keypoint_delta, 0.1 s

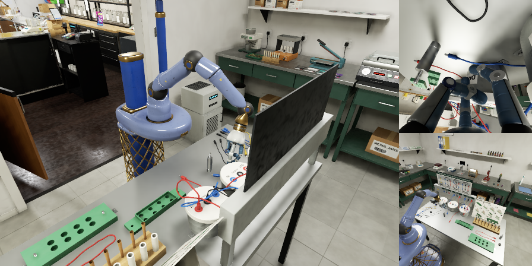R 152 714 936, -28 86 -43, 72 -11 -69, 26, tips 0 28 102, 15 8 147, -15 8 146. Base. Camera 794, 1 51 86, 100 -2 0

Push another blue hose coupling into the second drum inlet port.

R497518495495496496494495495t500500500i500500500m500500500 B500500500
